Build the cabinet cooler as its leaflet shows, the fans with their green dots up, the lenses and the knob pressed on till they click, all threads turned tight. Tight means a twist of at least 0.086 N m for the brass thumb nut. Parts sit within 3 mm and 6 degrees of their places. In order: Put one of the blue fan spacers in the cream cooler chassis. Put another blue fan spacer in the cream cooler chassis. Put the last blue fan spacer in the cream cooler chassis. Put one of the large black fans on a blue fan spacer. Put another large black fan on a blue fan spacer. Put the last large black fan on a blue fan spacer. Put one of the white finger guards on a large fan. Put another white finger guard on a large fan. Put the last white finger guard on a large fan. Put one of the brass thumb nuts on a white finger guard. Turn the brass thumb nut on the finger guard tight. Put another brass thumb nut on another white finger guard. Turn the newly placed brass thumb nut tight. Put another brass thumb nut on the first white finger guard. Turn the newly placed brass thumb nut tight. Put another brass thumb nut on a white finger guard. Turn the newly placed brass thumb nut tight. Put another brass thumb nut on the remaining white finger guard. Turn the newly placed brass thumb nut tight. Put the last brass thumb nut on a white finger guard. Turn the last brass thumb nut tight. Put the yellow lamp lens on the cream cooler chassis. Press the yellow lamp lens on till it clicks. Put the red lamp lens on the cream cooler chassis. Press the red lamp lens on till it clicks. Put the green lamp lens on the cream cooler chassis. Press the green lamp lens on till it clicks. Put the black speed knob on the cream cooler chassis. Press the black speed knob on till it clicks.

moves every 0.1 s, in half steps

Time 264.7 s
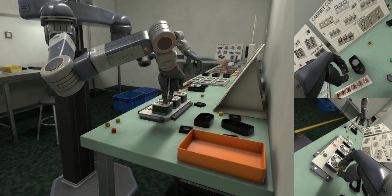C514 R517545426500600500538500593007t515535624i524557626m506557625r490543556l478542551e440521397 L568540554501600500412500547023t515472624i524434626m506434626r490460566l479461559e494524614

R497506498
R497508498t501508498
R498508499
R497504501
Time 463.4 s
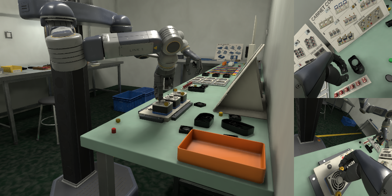C514 R512548442499600499506501600005t514537623i524557625m506558625r490541558l479540553e445504394 L568540554500600499411500547022t516472625i524435625m506435625r490460566l478460559e492512620

R497500501500608500500t504518493r500501498e404504466
R497498501501604498500t504517493l500501499
R497498501499598497500e433474481
R500498500501590498500t504516494i498492497m500491495r500502499l500501499
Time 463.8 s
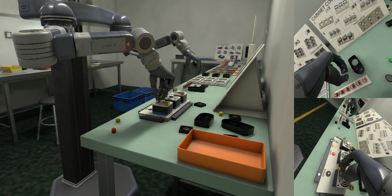C514 R512548442499600499568501574005t513537623i524557625m506558625r490542556l478541551e427502388 L568540554500600499411500546022t516472625i524435625m506435625r490460566l478460559e492512620

R500500500501582498500
R500498500501566498500e489498498
R498498499500536500500
R498498499500512500500t506516494i498493497
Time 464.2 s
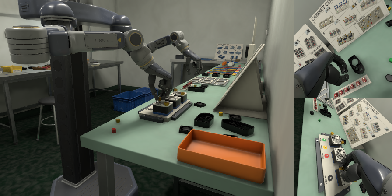C514 R512548443500600500594500535005t512537623i524556625m506559625r490543556l478542551e424499387 L568540554500600499411500546022t516472625i524435625m506435625r490460566l478460559e492512620

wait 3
Rt505511496i499495498m499493497
Rt501503499i500499499m500498499
Rt500499500i500501500m500501500
Rt500498500i500503500m501502500
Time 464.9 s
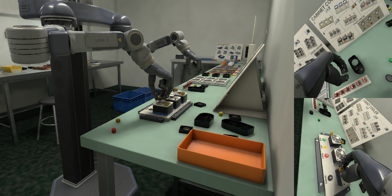C514 R512548442500600500594500535008t512536623i524558625m506560625r490543556l478542551e424499387 L568540554500600499411500546022t516472625i524435625m506435625r490460566l478460559e492512620

Rt500497500m500502500
hold
R497500501500490500500e504492501
R497500501500460500500i499501500e504496501
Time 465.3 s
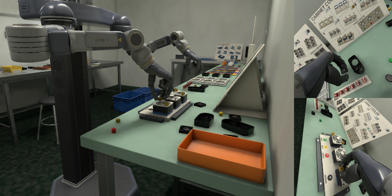C514 R512548442500600499591501542012t512533623i524560625m506562625r490543556l478542551e424498387 L568540554500600499411500547022t516472625i524435625m506435625r490460566l478460559e492512620

R498500499500434500500
R498498499502438501500
R497498501503468499500i500499500
R497498501501492498500
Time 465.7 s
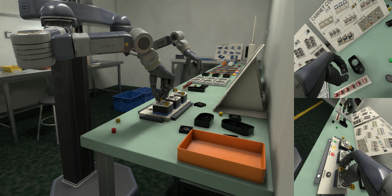C514 R512548442500600501572500570013t512533623i523560625m506562625r490543556l478542551e426502388 L568540554500600499411500547022t516472625i524435625m506435625r490460566l478460559e492512620

Rt501499500i501500500r500499502l500499501
Rt503502501i500497501m500495500r500497510l501497509
Rr500497510
Ri500496500m500499500
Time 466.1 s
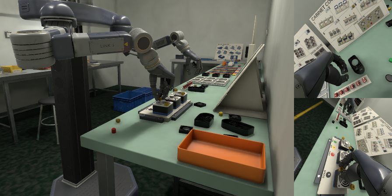C514 R512547442500600500572500570011t514534624i524559626m506560626r490540564l479539558e426502388 L568540554500600499411500546022t516472625i524435625m506435625r490460566l478460559e492512620

Rt501499500i500499499m500498499
Rt501507498i499496499m500495498
Rt502514495i498493497m500491496r500500497l500500497
R498500499499514502500t502512497i499493498m500492497l501500497
R498500499499546502500t501512496i499493497m499492496
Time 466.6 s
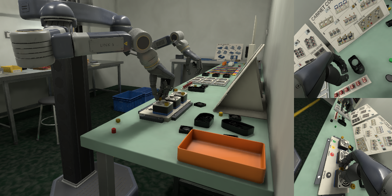C514 R512548442499600500578501563007t515536624i524557625m507560625r490540563l479539557e426501388 L568540554500600499411500546022t516472625i524435625m506435625r490460566l478460559e492512620

R496500499498570499500t501514495i499492497m499491496r500500497l501501497e488478497
R494500501498578499500t502516494m499490496e498524503
R497500501500584500500t504517493i498491496m500489495r500500497e520574516
R498500499501580498500t505517493i497491496m499487494r500500497l500500498e535586526
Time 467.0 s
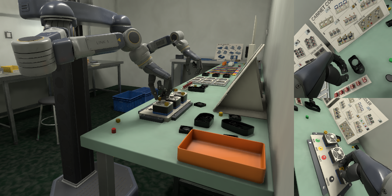C514 R512548443499600500600501508005t512538623i524555624m507560625r491540560l479540554e426506389 L568540554500600499411500546022t516472625i524435625m506435625r490460566l478460559e492512620

R498498499499548497500t506517493i497491497m499487494l500500498
R498498499498516499500r500501497l500500498
hold
hold
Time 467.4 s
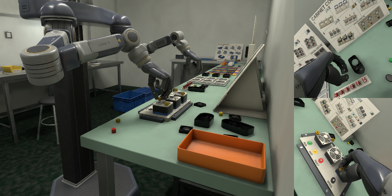C514 R512548443500600500600500494005t512537623i523555625m506559625r491541557l479540552e429512391 L568540554500600499411500546022t516472625i524435625m506435625r490460566l478460559e492512620

R497500498501546503500t507517494i498492497m500489495r499501499l500501499e541524518
R497500498501594503500
R497500498499610502500t507515495r499501499
R497500498497602501500e606482543
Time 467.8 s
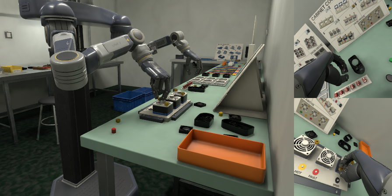C514 R512548443500600500576501435005t512537623i524556625m506559625r490542556l479541551e444517397 L568540554500600499411500546022t516472625i524435625m506435625r490460566l478460559e492512620

R494500498498564499500t507514495i498492497m499490496r500502499l500501499e565472525
R494498498i498493497
R492500497499504502500
Rt508513495
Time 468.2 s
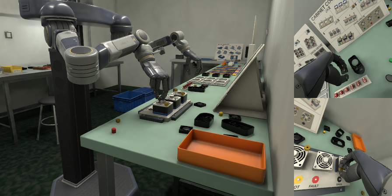C514 R512548443500600499562499422005t513537623i524556625m505559625r490543556l478542551e453513401 L568540554500600499411500546022t516472625i524435625m506435625r490460566l478460559e492512620

hold
R495500497502506501500e504492501
R495500497502538501500t507515495i498491496m500490495e534470514
R494500498501572503500e565418525
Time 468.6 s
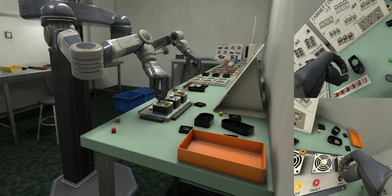C514 R512548443500600500546500411005t513537623i524556625m506558625r490543556l478542551e456510402 L568540554500600499411500546022t516472625i524435625m506435625r490460566l478460559e492512620

R494500498499564502500t507517494e554410520
R494498498500532500500
hold
hold
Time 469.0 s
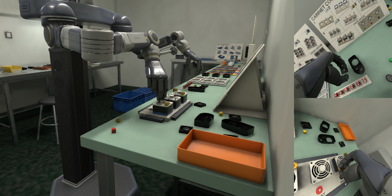C514 R512548443501600499525499403005t513537623i524555624m506559625r490543556l478542551e463499405 L568540554500600499411500546022t516472625i524435625m506435625r490460566l478460559e492512620

Rt508516494i498492497
Rt504508498i499496499m500495498
Rt500499500i500501500m500501500
Rt500498500i500502500m500502500
Rt500497500i500503500m500503500
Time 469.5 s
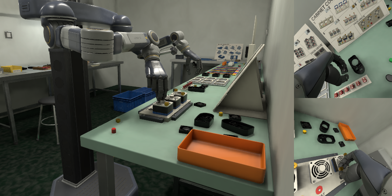C514 R512547443500600499525499403009t512535623i525557625m506561625r490543556l478542551e463499405 L568540554500600499411500546022t516472625i524435625m506435625r490460566l478460559e492512620

hold
hold
Ri499500499
hold
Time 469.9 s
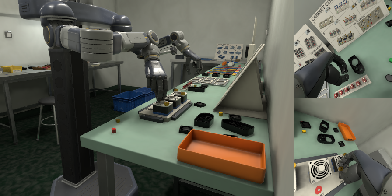C514 R512547443500600500525500403013t512533623i525560625m506562626r490543556l478542551e463499405 L568540554500600499411500547022t516472625i524435625m506435625r490460566l478460559e492512620

R497500501502470501500i499499499e482474483
R497500501502426501500e447456454
R494500498500398500500
R494500498500390500500i500501500r500499501l500500501e393482437
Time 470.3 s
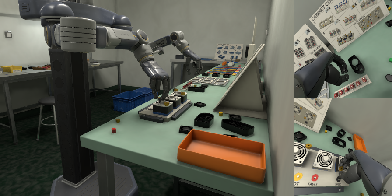C514 R512548443499600499574500432013t513533623i524560624m506561625r490543556l478542550e453493397 L568540554500600499411500547022t516472625i524435625m506435625r490460566l478460559e492512620

R497500498503394499500t501499500r500498503l501499503
R498500499503400499500r500498504l501499504e394490460
R497498501501406498500i500500501r500499504l501499503
R497498498501416498500t501499501i500501501m500501500r500499504l501499503
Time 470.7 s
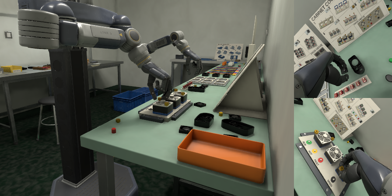C514 R511548443498600499600502500015t513532623i524562625m506562625r490541560l478540554e431490388 L568540554500600499411500546022t516472625i524435625m506435625r490460566l478460559e492512620

R498498499503424499500r500500502
R500498500503428499500r500500502l501499502
R500498500502428497500t501500500r500500502l500499502
R499498497501426498500l500500502
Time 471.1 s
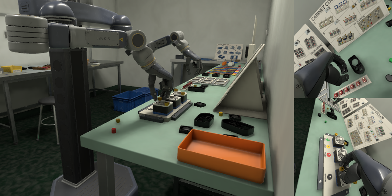C514 R512548442499600500585501552016t514532624i524562626m506563625r490541563l479539557e424493387 L568540554500600499411500546022t516472625i524435625m506435625r490460566l478460559e492512620

R501498498500422500500r500500502l500500502e523566509
R500498500500410500500t500499500r500500502e548574518
R497500501501412498500l500500501
R497500501501448498500
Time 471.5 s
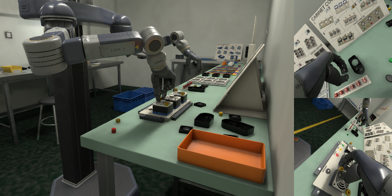C514 R512548442500600500540500592017t514531624i524562626m506563625r490541565l478539559e432505390 L568540554500600499411500546022t516472625i524435625m506435625r490460566l478460559e492512620

R497500501500484500500r500500501
R497498501l501500501
hold
hold
hold
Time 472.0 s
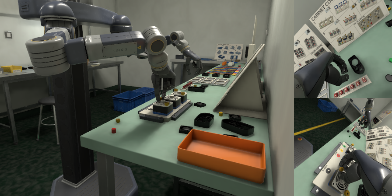C514 R512548442500600500537500593017t514531624i524562626m506563625r490541566l479539560e434506390 L568540554500600499411500546022t516472625i524435625m506435625r490460566l478460559e492512620

Rt501504500i499494500m500495500
R498498499
Rt500504500m500495500
Rt500504500i500499499m500499499
Rt501505498i500496498m500497498r500500499l500500499
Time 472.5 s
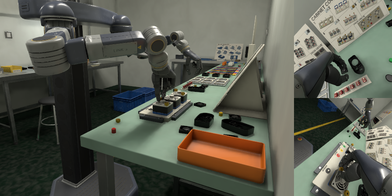C514 R512548442500600500537500593010t515534625i524558625m506559625r490541566l479539560e434506390 L568540554500600499411500546022t516472625i524435625m506435625r490460566l478460559e492512620

R498500499t502514495i499492497m500493496r500500497l500500497
R498500499500512500500t502520492i498489496m500489495
R497498501500550500500i498489496r500500497e468490490
R497498501498584499500t502519492r500500497l501500498
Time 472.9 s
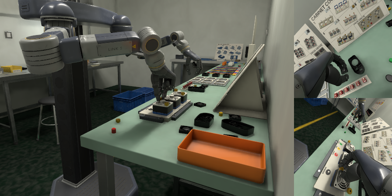C514 R512548442499600500560501580006t514536624i524555625m507559625r490541563l479539557e431505389 L568540554500600499411500547022t516472625i524435625m506435625r490460566l478460559e492512620

R497498501498590499500t504520492l501501498
R498498499500584500500i497493498m499488495r500500497l501501498
R500498500501568498500t505518493m498486494r499500497l500500498e489496498
R501498498501538498500
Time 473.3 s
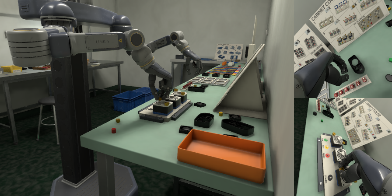C514 R512548443500600500593500537005t511537623i523554625m506559625r490540559l479540554e424501387 L568540554500600499411500546022t516472625i524435625m506435625r490460566l478460559e492512620

Rt507516494m499487494r500501497l500500498
Rt508515495i499494498m500489496l500501498
Rt509514496i499495498m500490496r500501498
Rt505509498i499497499m500494498
Rt500502499i499500499m500499499r500499501l500499501
Rt499499500i499501500m500501500
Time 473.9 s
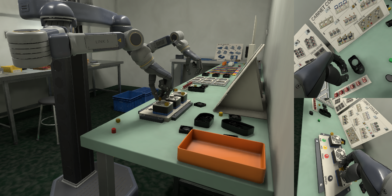C514 R512547443500600500594500535006t511536624i524555625m506559626r490541557l479541552e424501387 L568540554500600499411500546022t516472625i524435625m506435625r490460566l478460559e492512620

Rt500498499i500503500m500503499
Rt501497499i500504500m500504499
Ri500503500
Rm500501500
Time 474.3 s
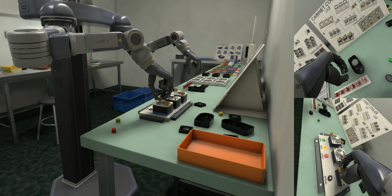C514 R512547442500600500594500535013t511533623i524559625m506563625r490540558l478540553e424501387 L568540554500600499411500546022t516472625i524435625m506435625r490460566l478460559e492512620

Rt500500501
R496500499500486500500e500496500
R496500499500456500500t500501500
R498500499500430500500
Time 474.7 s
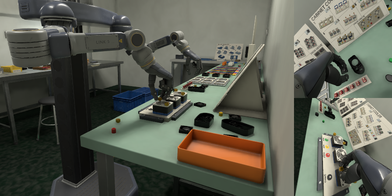C514 R512548442499600500587501549014t511533623i524560625m506563625r490540558l478540553e424501387 L568540554500600499411500546022t516472625i524435625m506435625r490460566l478460559e492512620

R500500500500442500500e517514504
R499498502501474498500
R497498501
R497498501500498500500t502498501r500500502l500500502
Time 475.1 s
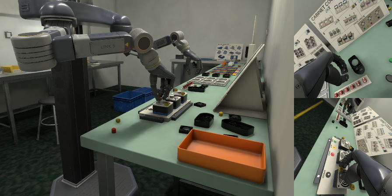C514 R512548442500600500572500570013t511533623i523559625m506563625r490540558l478540553e426503388 L568540554500600499411500546022t516472625i524435625m506435625r490460566l478460559e492512620

Rt504501501i500497500m501496500r500500508l500499507
hold
R498500499t502503501m500496500
Rt500503501i500501500m500501500
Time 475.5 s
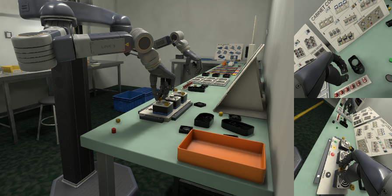C514 R512547442500600500571500570010t515533624i524558625m507560625r490540566l478539560e427503388 L568540554500600499411500546022t516472625i524435625m506435625r490460566l478460559e492512620

Rt500503499i500498499m500498499
Rt501511496i499493498m500494498r500500498l501501498
Rt502518493i498489496m499489496r500500497
Rt502519492i498489496m499489495l501501497
R497498501500522500500t502520492i497488495m499489495r500500497l501500497
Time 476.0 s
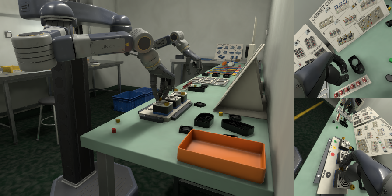C514 R512548442500600500571500570006t515536623i524556625m506558625r491540563l479540558e426503388 L568540554500600499411500546022t516472625i524435625m506435625r490460566l478460559e492512620

R496500499500556500500i497489496r500500497
R496500499500576500500l500500498e488498499
R497500501497582501500i498489496r499500497l500500498e509542508
R497500501497586501500t506518493l500500498e529582522
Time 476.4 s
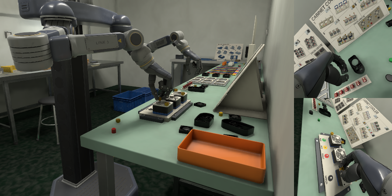C514 R512548443499600500596501527005t511537623i523554625m506559625r490540560l479540555e425506388 L568540554500600499411500546022t516472625i524435625m506435625r490460566l478460559e492512620

R499498497501572498500t508517494i498492497r500501497l500501498e534578528
R498498496501538498500
Rt511515495i499496498r500501498l500501498
R499498494497502501500r499501498
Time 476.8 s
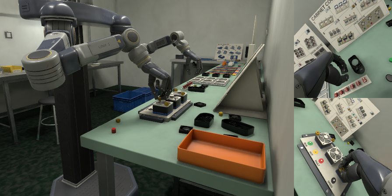C514 R512548443500600501600500494005t509537623i523553624m506561626r490541558l479541553e429516392 L568540554500600499411500546022t516472625i524435625m506435625r490460566l478460559e492512620

Rt511514496
Rt511514496m500488495r500501499l500501499
Rt502507497i499498499m500493497
Rt495500499i500500501m500499500r500500501l500500501
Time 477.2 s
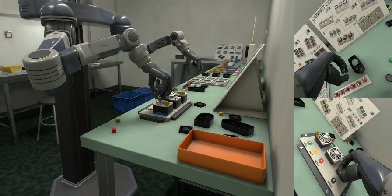C514 R512548443500600500600500494004t516537623i524552624m506560626r490542556l478542551e430515392 L568540554500600499411500546022t516472625i524435625m506435625r490460566l478460559e492512620

Rt494498499i500502500m499501500r500499501l500499501
Rt495497500i500503500m499502500
Rt497497500i500504500m500503500
hold
